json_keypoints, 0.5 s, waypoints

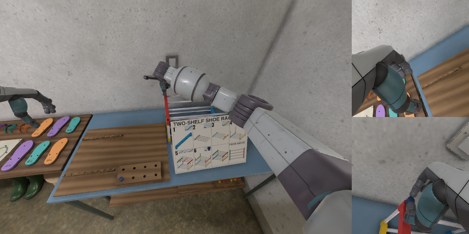R 936 -29 217, 11 -3 -99, 96 -25 11, 5, tips 24 40 133, 27 75 135, 9 56 78. L 618 511 335, -3 -2 -100, -100 -1 3, 70, tips 21 -13 153, 30 -103 154, 6 -103 155. Base. Head -7 43. Camera 173 -10 690, 72 -9 -69, -12 -99 0
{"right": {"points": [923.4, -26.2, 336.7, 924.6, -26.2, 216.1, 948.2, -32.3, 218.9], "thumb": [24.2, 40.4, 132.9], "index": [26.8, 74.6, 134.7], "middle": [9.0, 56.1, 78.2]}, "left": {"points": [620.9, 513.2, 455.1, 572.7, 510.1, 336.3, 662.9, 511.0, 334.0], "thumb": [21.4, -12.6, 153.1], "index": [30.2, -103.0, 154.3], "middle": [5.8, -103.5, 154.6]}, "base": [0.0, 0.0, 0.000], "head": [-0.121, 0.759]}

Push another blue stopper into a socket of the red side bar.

{"right": {"points": [923.9, -25.9, 333.3, 927.3, -26.5, 212.9, 946.5, -31.4, 215.1], "thumb": [25.0, 44.1, 131.7], "index": [26.6, 70.9, 133.5], "middle": [9.0, 56.2, 78.1]}, "left": {"points": [621.0, 513.2, 455.0, 572.9, 510.1, 336.2, 662.9, 511.1, 333.8], "thumb": [21.7, -12.7, 153.1], "index": [30.2, -103.1, 154.3], "middle": [5.8, -103.3, 154.6]}, "base": [0.0, 0.1, 0.000]}
